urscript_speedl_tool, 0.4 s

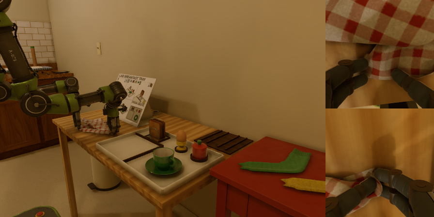R -265 422 1083, 0 100 0, 66 0 -75, 0, tips 0 -11 144, 12 1 146, -12 1 145. L -494 423 1203, 0 100 0, 46 0 -89, 31, tips 0 25 146, 12 -23 146, -12 -23 147. Base. Camera 1201, 0 27 96, 100 2 0

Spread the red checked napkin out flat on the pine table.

speedl(in_tool([0.000, 0.000, 0.000, 0.00, 0.00, 0.00]), a=5) # right
rq_move(255) # right
set_thumb([0.000, 0.000, 0.000]) # right
set_index([0.000, 0.000, 0.000]) # right
set_middle([0.000, 0.000, 0.000]) # right
speedl(in_tool([0.000, 0.000, 0.000, 0.00, 0.00, 0.00]), a=5) # left
rq_move(206) # left
set_thumb([0.000, -0.014, -0.001]) # left
set_index([0.000, 0.013, -0.001]) # left
set_middle([0.000, 0.014, 0.000]) # left
set_base([0.000, 0.000, 0.000])
